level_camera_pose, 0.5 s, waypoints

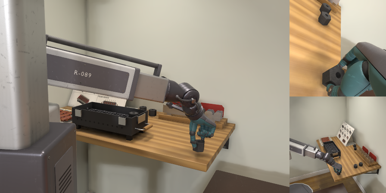R 217 376 984, 0 100 0, 74 0 67, 15, tips 15 21 122, 15 71 123, 7 31 73, -8 28 67, -17 30 58. Base. Camera 427, 1 20 98, 100 -3 0
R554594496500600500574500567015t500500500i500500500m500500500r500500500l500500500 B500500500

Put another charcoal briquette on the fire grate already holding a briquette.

R539576507499600500576500565000t502517495i502484497m500501497r500501497l500501500
